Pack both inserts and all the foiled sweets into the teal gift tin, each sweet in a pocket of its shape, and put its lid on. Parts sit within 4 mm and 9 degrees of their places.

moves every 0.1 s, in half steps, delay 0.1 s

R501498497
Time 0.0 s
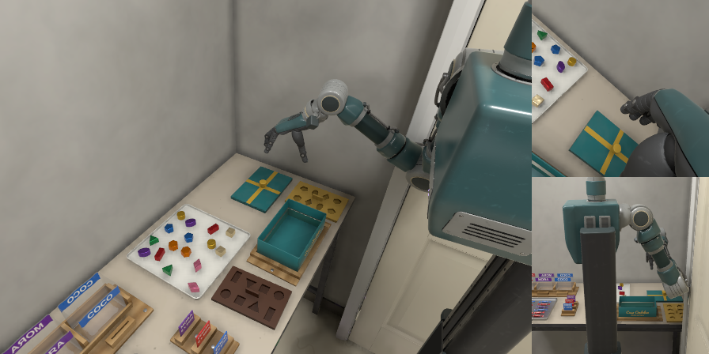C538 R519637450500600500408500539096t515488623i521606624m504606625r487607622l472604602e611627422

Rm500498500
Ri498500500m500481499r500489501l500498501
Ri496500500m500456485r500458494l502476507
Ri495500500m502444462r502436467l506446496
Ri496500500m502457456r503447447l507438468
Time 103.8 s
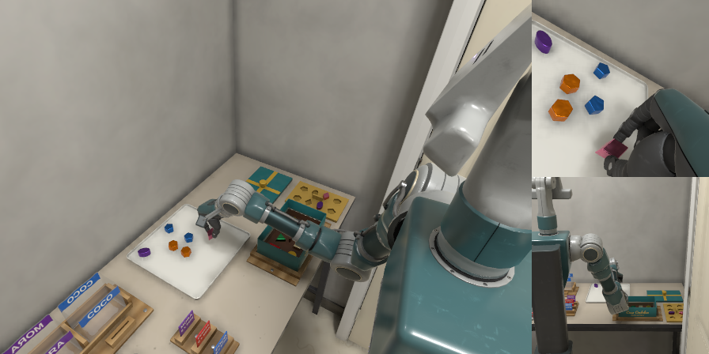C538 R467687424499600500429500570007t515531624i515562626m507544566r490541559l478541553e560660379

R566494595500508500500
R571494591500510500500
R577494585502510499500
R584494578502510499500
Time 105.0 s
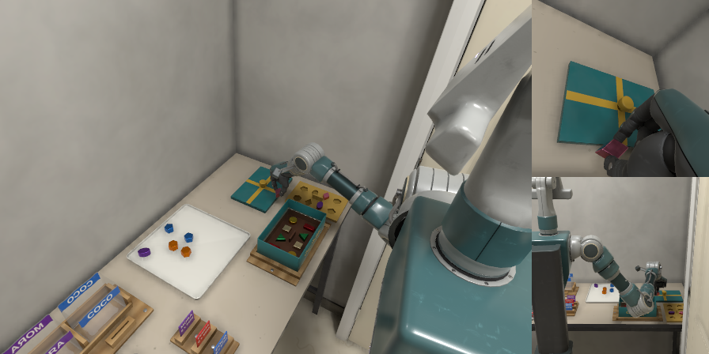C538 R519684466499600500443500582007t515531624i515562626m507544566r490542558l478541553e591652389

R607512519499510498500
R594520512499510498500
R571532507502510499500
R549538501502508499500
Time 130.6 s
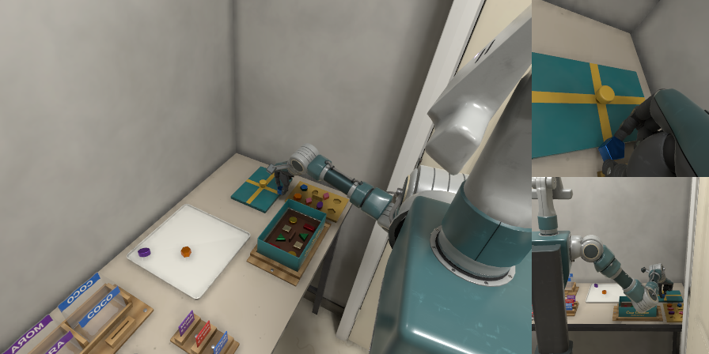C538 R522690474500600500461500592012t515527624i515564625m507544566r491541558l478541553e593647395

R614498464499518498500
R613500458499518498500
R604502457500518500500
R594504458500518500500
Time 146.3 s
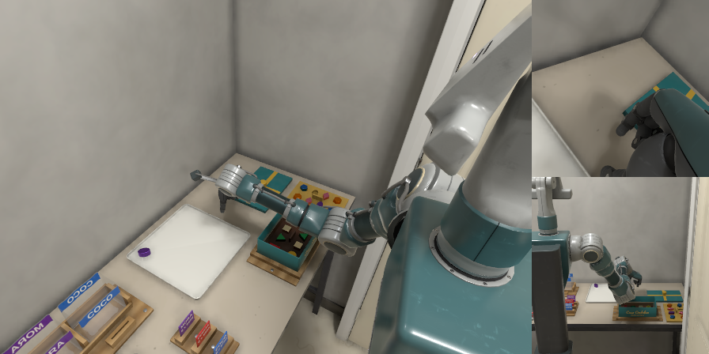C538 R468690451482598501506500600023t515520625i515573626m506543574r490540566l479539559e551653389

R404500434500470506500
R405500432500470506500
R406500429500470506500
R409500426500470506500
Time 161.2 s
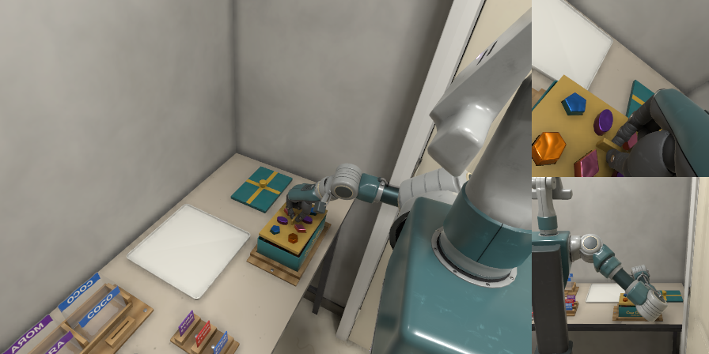C538 R527676424493600504417492555000t516539624i516555625m507545563r490543556l478542551e628632380

hold
hold
R499498498
hold
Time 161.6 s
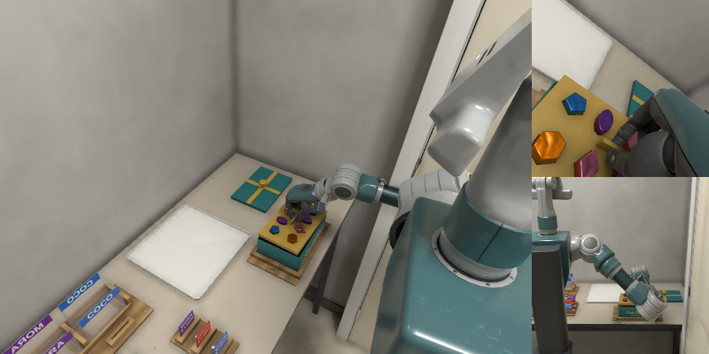C538 R527676424493600504417492555000t516539624i516555625m507545563r490543556l478542551e628633380

R499498498500496500500
R500500500503492501500e507482510
R500502500503490503500
R499506498
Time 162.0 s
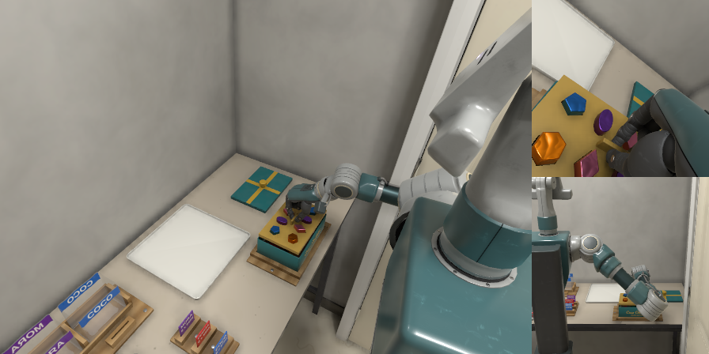C538 R527677424492600504415491552000t516539624i516555625m507545563r490543556l478542551e629630381

R499508498500498500500
R499510498
R499510498
R499510498
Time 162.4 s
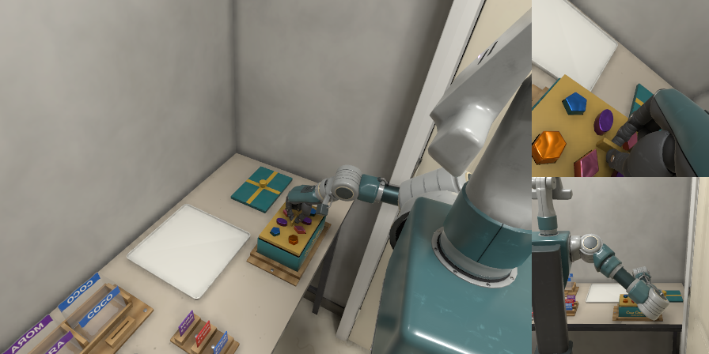C538 R527678424492600504414491551000t516539624i516555625m507545563r490543556l478542551e629630381

R499510498
R499510498
R499510496
R499510496t500508497
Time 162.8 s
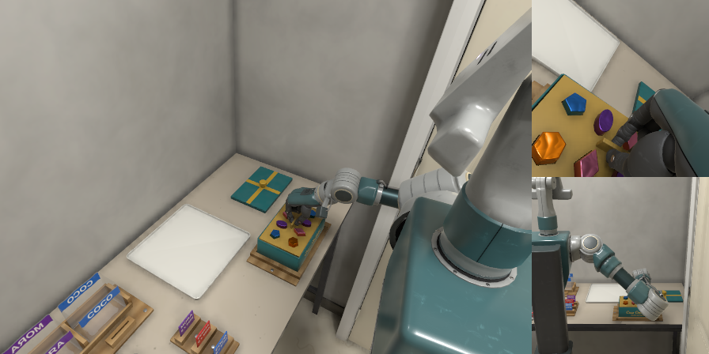C538 R527681424492600504414491551000t516539624i516555625m507545563r490543556l478542551e629632380

R499512498
R499512498
R499510498
R497508499
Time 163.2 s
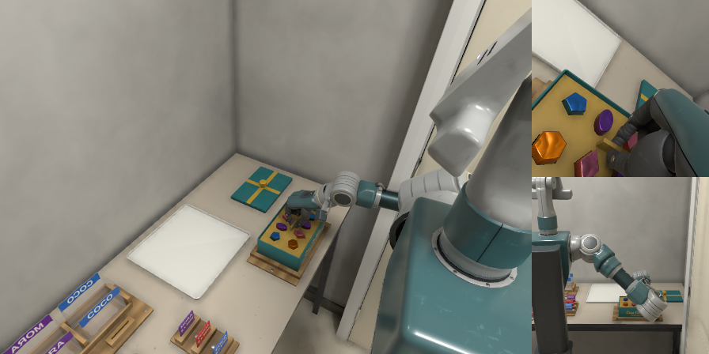C538 R527683424492600504414491551000t515538624i516555625m507545563r490543556l478542551e628633380

R499510498
R499510498
R499512498
R499510498
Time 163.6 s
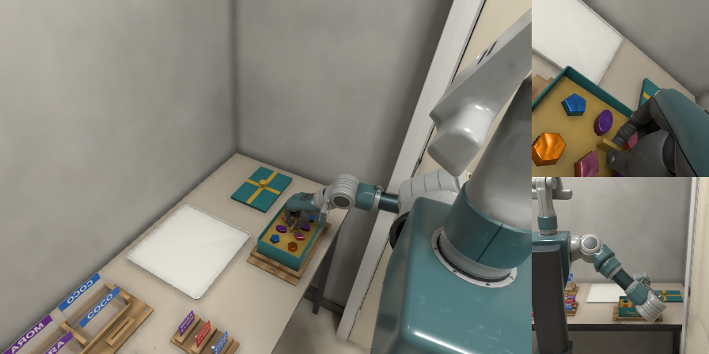C538 R527686424492600504414491551000t515538624i516555625m507545563r490543556l478542551e628633379

R499508498
hold
hold
hold
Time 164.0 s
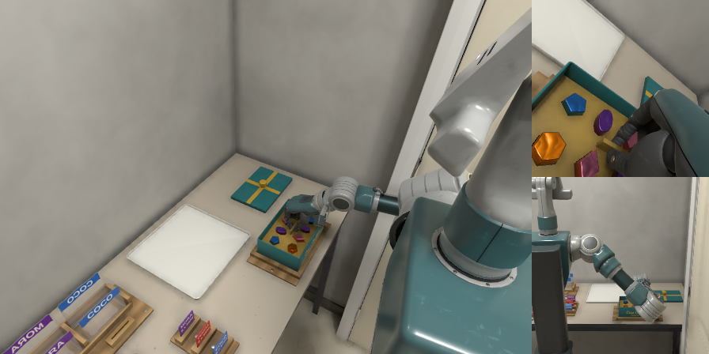C538 R527687424492600504414491551000t515538624i516555625m507545563r490543556l478542551e628634379

R499500498t501504499i501496499
R499502498t500501500i500499500
R499502498t500499500i500501500
Rt500498500i500502500
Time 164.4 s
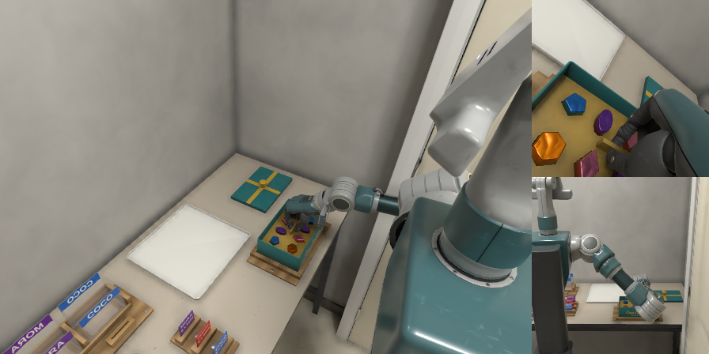C538 R527688424492600504414491551000t515538624i516556626m507545563r490543556l478542551e628634379

Rt500498500i500502500
Rt500497500i499503500
Rt500492500i499509500m500498503r500498503l500499503
R499496498t500486500i499514500m500498505r500497504
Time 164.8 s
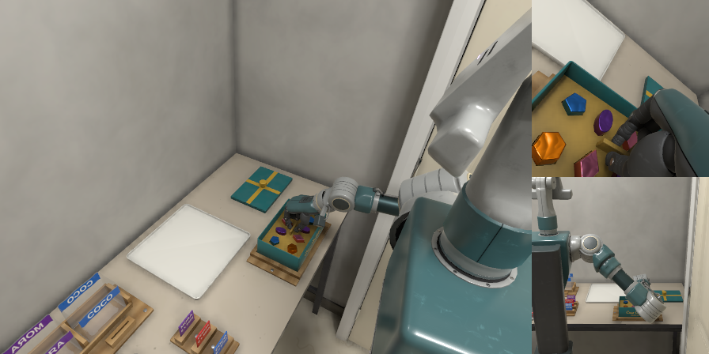C538 R527688424492600504414491551001t515535624i516558626m507545563r490543556l478542551e628634379

R499474503500502500500t500487500i499514500m500499507r500499505l501498506
R493452513500504500500t500491500m500500504r500499503
R482448541499510498500i500504500m500501506r500500502l500500503
R469462573499516496500r500500502l500500502
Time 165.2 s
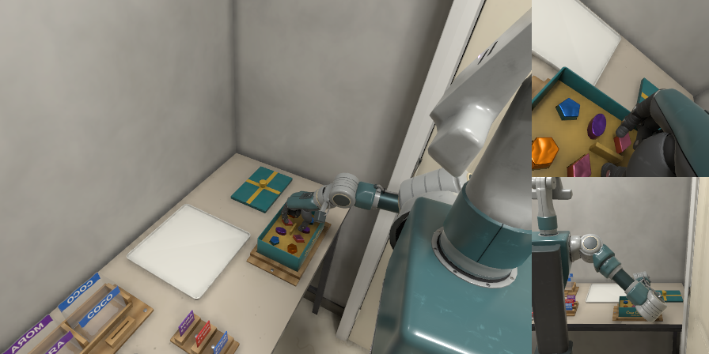C538 R526683425492600504415491552021t515522624i515572626m507543569r490541561l478539556e628633380

R461478594499518496500t500499500m500500504r500500502
R460492599499518496500r500500502l501500502
R462500598497520499500r500500502
R461504596497520499500r500500502
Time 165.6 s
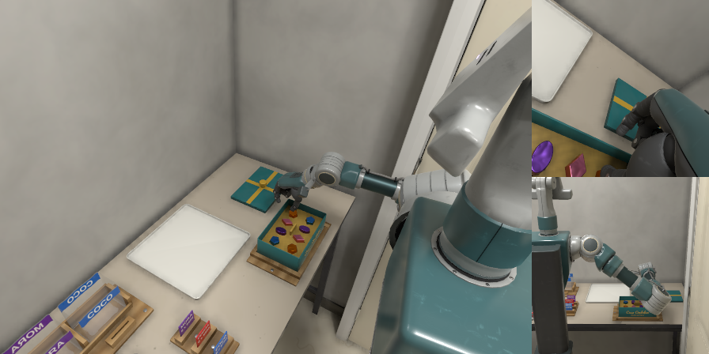C538 R520678443495600504421494561023t515520624i515574626m507543574r490540563l478539558e618633393

R461506596499520498500r500500502l500499501
R462508598499520496500
R464512598499518498500
R463514596499518498500
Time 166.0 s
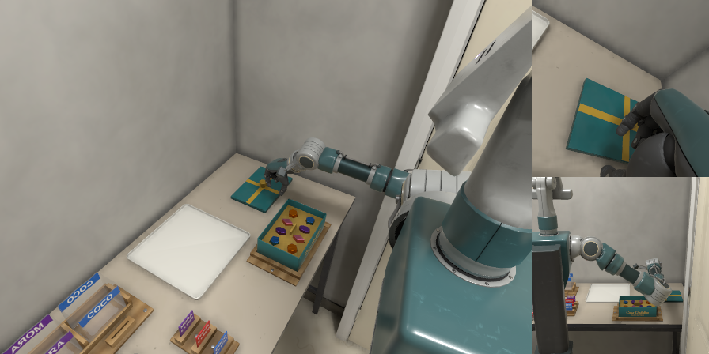C538 R511680466498600502432497573023t515520624i515574626m507543574r490540566l478539560e599632406

R465522589499520498500
R467528582499520498500
R475538560499518498500
R483542539499518498500
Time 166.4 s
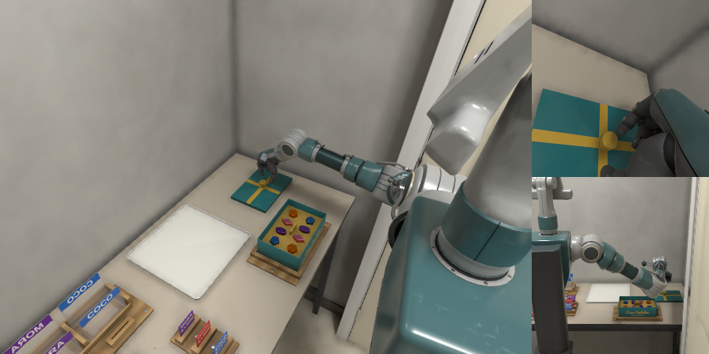C538 R505684483499600501441499581023t515520624i515574626m507543574r490540566l478539560e585633410

R493536517500514500500
R497526503500508500500
hold
R501504496
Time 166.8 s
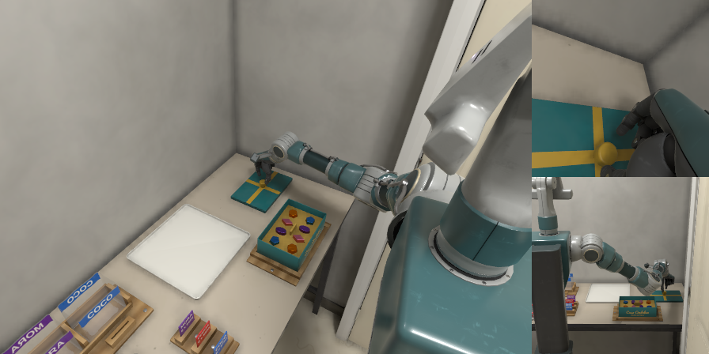C538 R503692489500600500449500586023t515520624i515574626m507543574r490540566l478539560e575636410

hold
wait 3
R503496497
hold
hold
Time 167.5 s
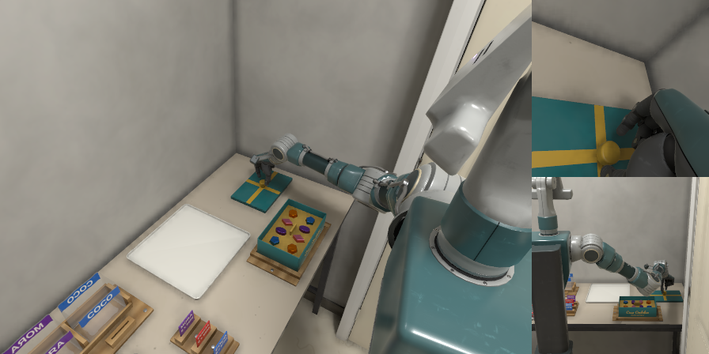C538 R503692489500600500449500586023t515520624i515574626m507543574r490540566l478539560e575636410

hold
R501512496t500501500i500498500
R503524497i500499500
R503526497
R501516497
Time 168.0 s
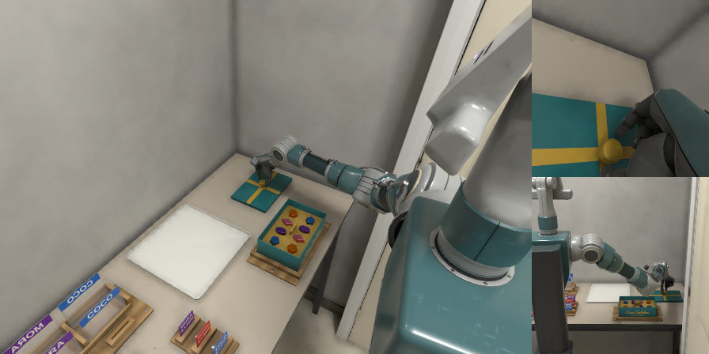C538 R503694489500600500449500586022t515521624i515573626m507543574r490540566l478539560e575637410

hold
hold
hold
R501498497
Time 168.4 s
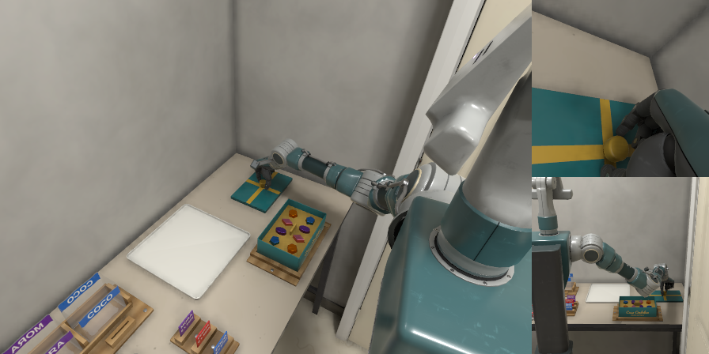C538 R503697489500600500449500586022t515521624i515573626m507543574r490540566l478539560e574637409

Rt500502500i500496500
Rt500504500i500494500
Rt500504500
Rt500504500i500494500
Rt500504500i500494500
Rt500504500i500494500
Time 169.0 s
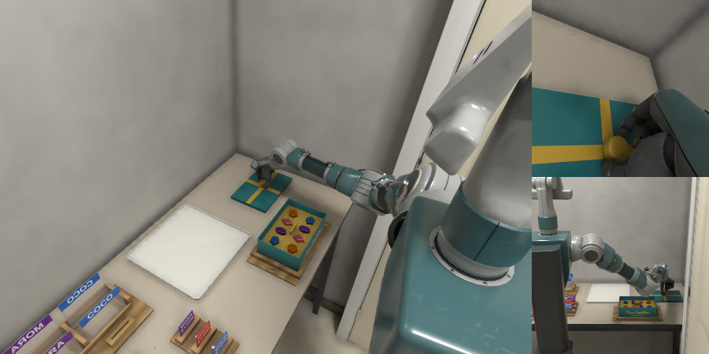C538 R503697489500600500449500586014t515525624i515566626m507543574r490540566l478539560e574637409

Rt500501500i500496499
Rt500507498i501492497m500500499r500500499l501501499
Rt501513497i502487496m500500497r500500497l501500497
Rt501515496i502486496
Rt501516496i502486496m500500497r500500497l501500497
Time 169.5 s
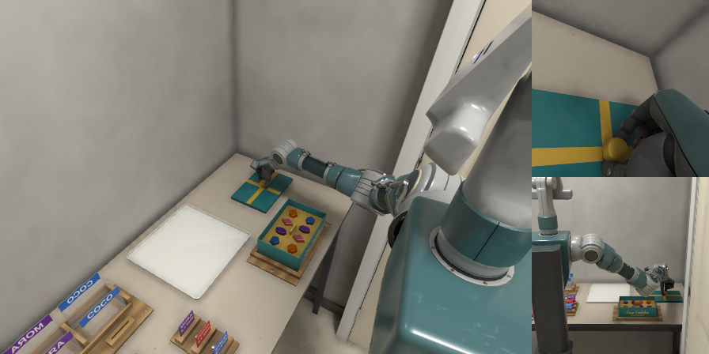C538 R503697489500600500449500586013t515526624i515564625m507543573r490540565l479539559e574637409

Rm500500497r500500497l501501497
Rm500500497
Rm500500497r500500497l500500498
Rm500500497r500501497l500500498
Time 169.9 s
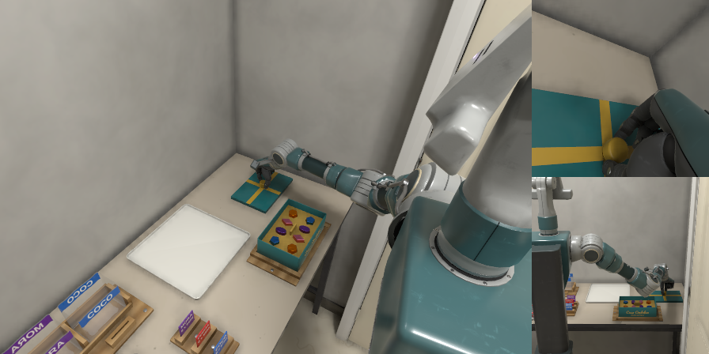C538 R503697489500600500449500586012t515527624i515563625m507544569r490540561l479540555e574637409

hold
Rm500500497r500501497l500501498
hold
R501494497
R501480497m500501498r500501499l500501499
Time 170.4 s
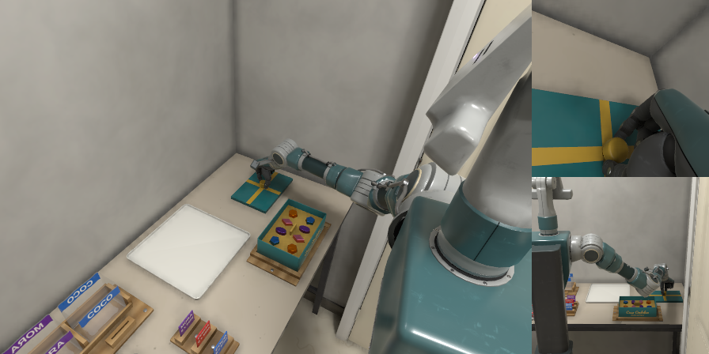C538 R503697489500600500449500586012t515527624i515563625m507544565r490541557l479540552e574637409

R503460495
R505434488
R509416476
R516412457
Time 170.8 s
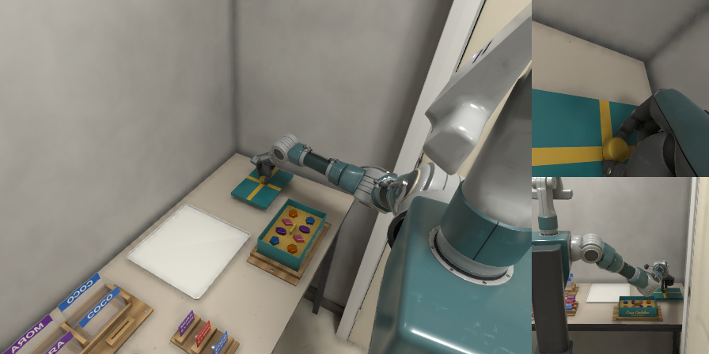C538 R503688488500600500449500586012t515527624i515563625m507545563r490542556l478541551e579635411

R522420438
R530440421
R533456412
R536476402
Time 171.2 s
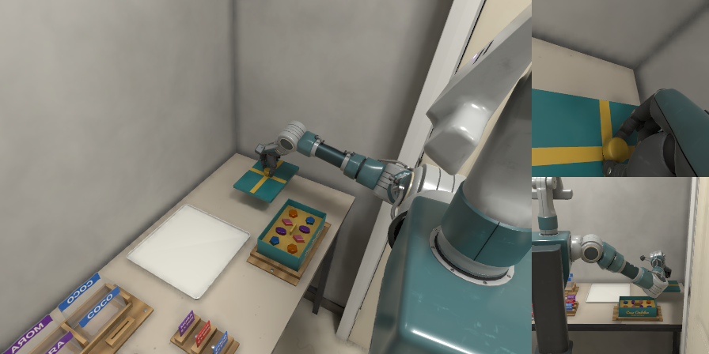C538 R508674475500600500449500586012t515527624i515563625m507545563r490542556l478541551e594632409

R538486400
R538496400
R538498400
R538500400
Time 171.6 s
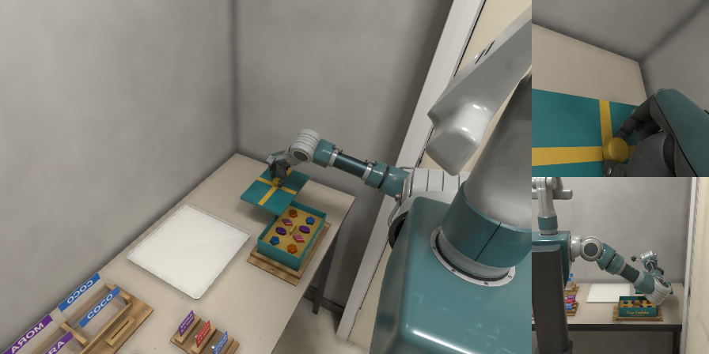C538 R515671458500600500449499586012t515527624i515563625m507545563r490542556l478541551e603633403

R539500399
R538502402
R536504407
R529508419e538506454
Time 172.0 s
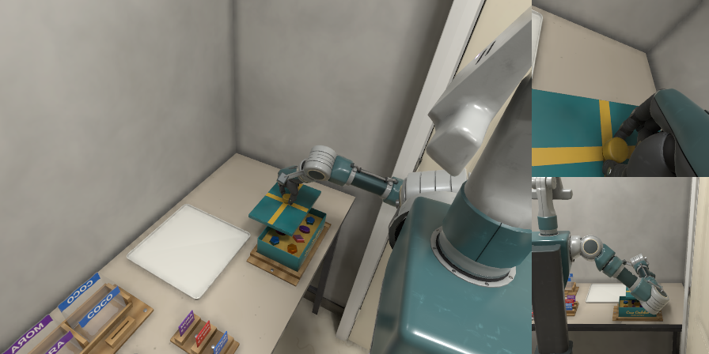C538 R522671438500600500449500586012t515527624i515563625m507545563r490542556l478541551e614637392

R522510438e530502463
R513514462e519502475
R507516481e510504484
R501512491
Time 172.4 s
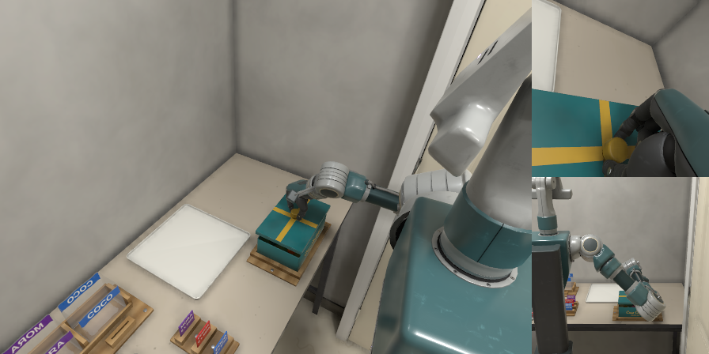C538 R527673425500600500449500586012t515527624i515563625m507545563r490542556l478541551e620638383

hold
hold
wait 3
R498500501
hold
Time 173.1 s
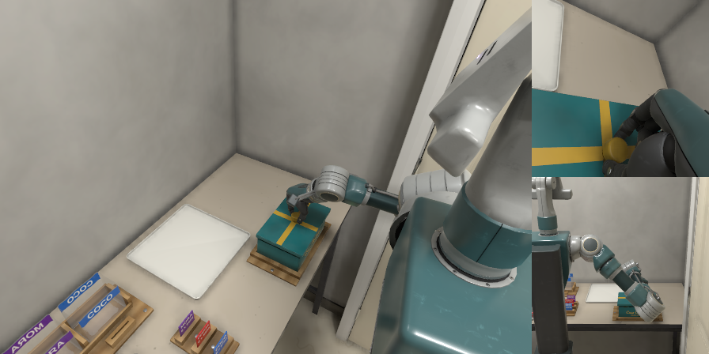C538 R527675424500600500449500586012t515527624i515563625m507545563r490542556l478541551e620639383

hold
hold
R497498499
R496500499
R496502501503500501500
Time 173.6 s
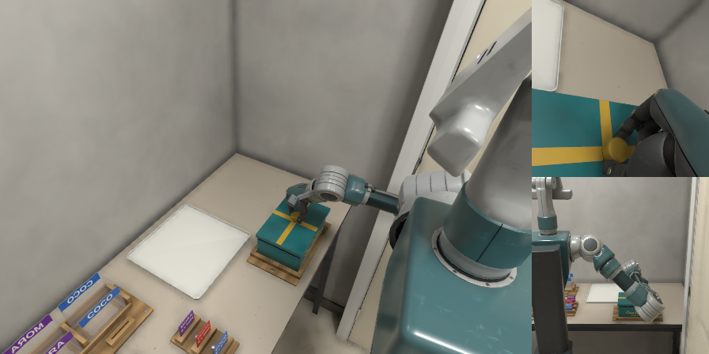C538 R527675424500600500449500586012t515527624i515563625m507545563r490542556l478541551e620639384

R498506501
R499508498
R499510496
R499510498
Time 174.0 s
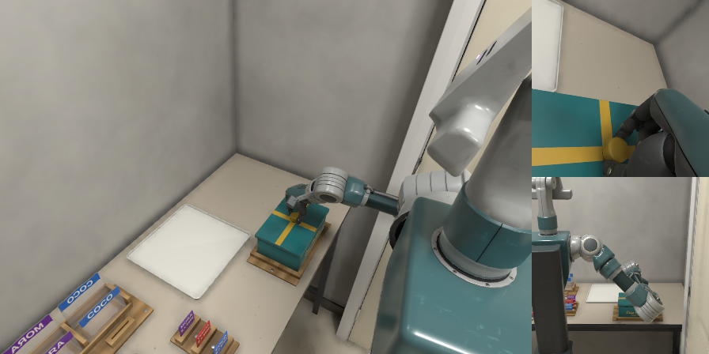C538 R526676425499600501449499586012t515527624i515563625m507545563r490542556l478541551e620640383

R499510498
R499510498
R499512498
R499508498
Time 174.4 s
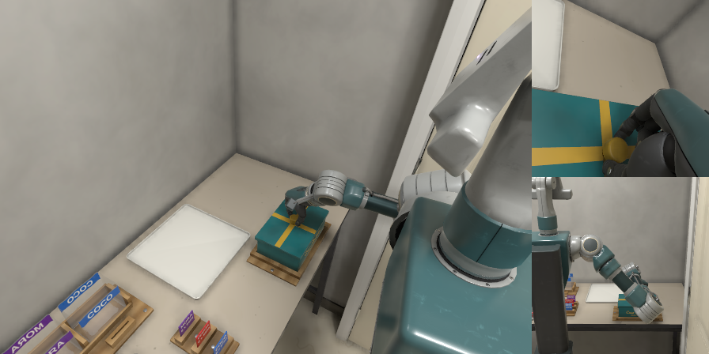C538 R526679425499600501449499586012t515527624i515563626m507545563r490542556l478541551e620640382

R501504497
hold
hold
hold
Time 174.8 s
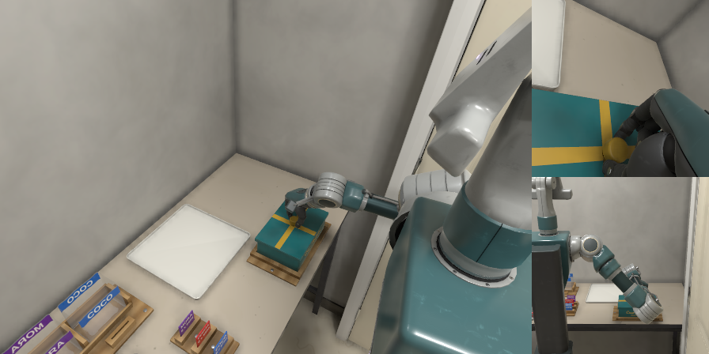C538 R526680425499600501449499586012t515527624i515563625m507545563r490542556l478541551e620640381

R499500498t501508498i501493498
R499502498t500499500i500499500
Ri500501500
Rt500498500i500502500
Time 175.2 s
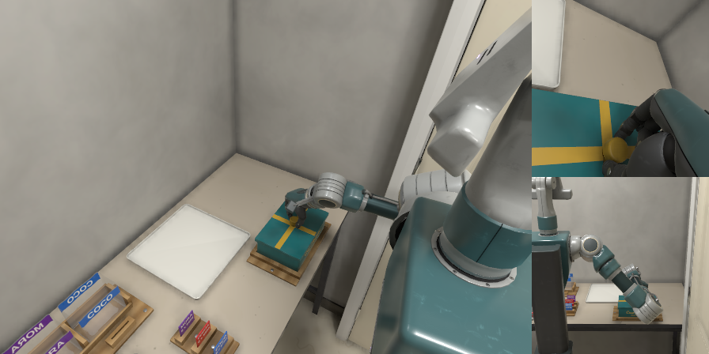C538 R526680425499600501449499586015t515525624i515565626m507545563r490542556l478541551e620640381

Rt500498500i500502500
Rt500497500i500503500
R499500498t500492500i500509500m500499504r500499503l500499501
R499496498t500488500i500514500m499500506l501498505
R499476498t500485500i500517500m499500507r500497505
R498454501t500490500m499500506r500499506l500499503
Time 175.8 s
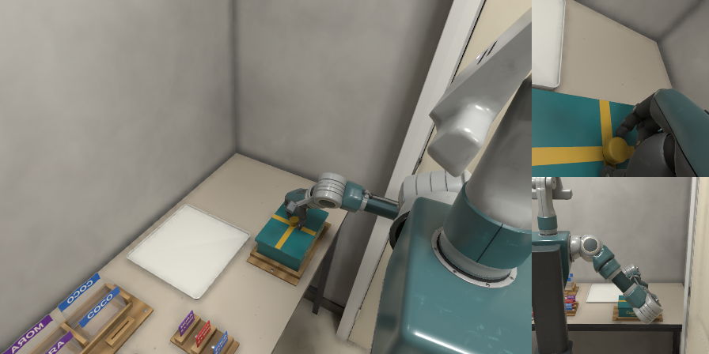C538 R527680425499600501449499586030t515515624i515577626m506544567r490541559l479540554e620640382

R495444510m500499505l500500502
R490444520l500499502
R487446525m500500502r500500502l501499502e484478543
R488446527r500500502l500500502
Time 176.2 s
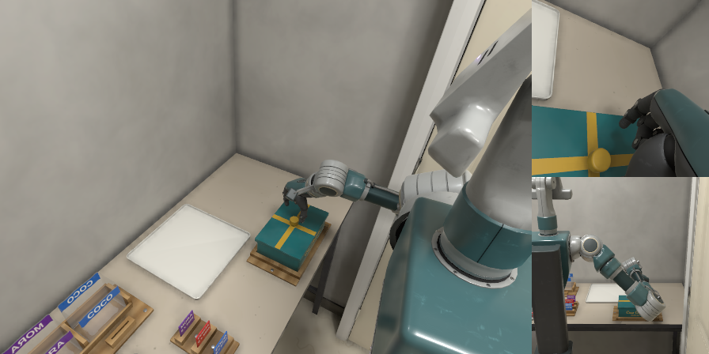C538 R526670427499600501449499586042t515508624i515585626m506543573r490540564l478539557e618638386

R488448527
R488454527
R488470523l500500501
R492488515
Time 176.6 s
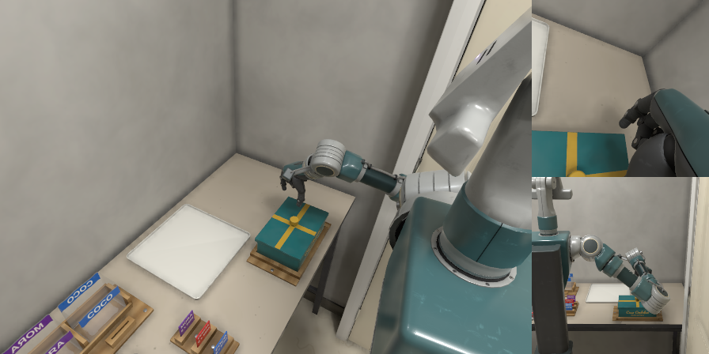C538 R523660433499600501449499586042t515508624i515586626m506544574r490540566l478539559e615634394

hold
hold
hold
hold
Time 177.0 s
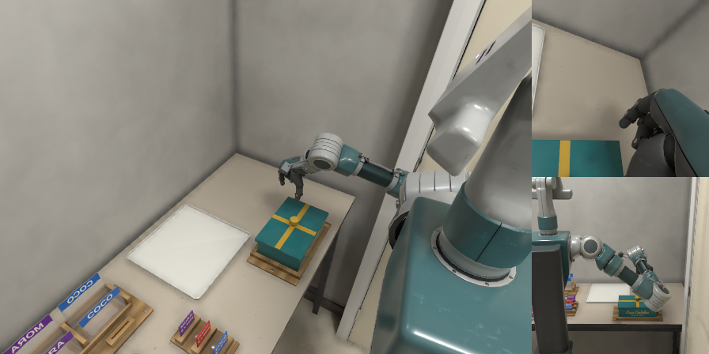C538 R522659435500600501449499586042t515508624i515586626m506544574r490540566l478539560e613633396

hold
hold
hold
hold
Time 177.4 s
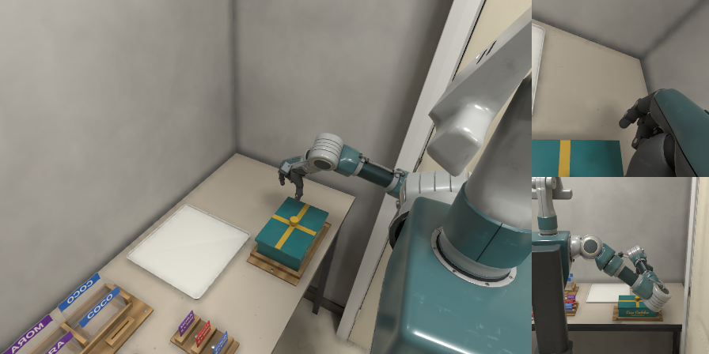C538 R522659435499600501449499586042t515508624i515586626m506544574r490540566l478539560e613633396

hold
hold
hold
hold
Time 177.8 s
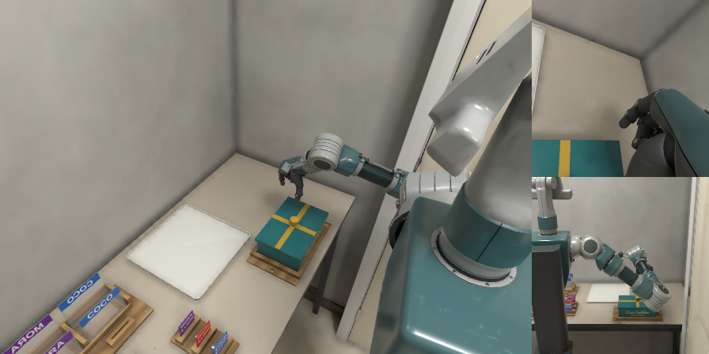C538 R522659435499600501449499586042t515508624i515586626m506544574r490540566l478539560e613633396

done
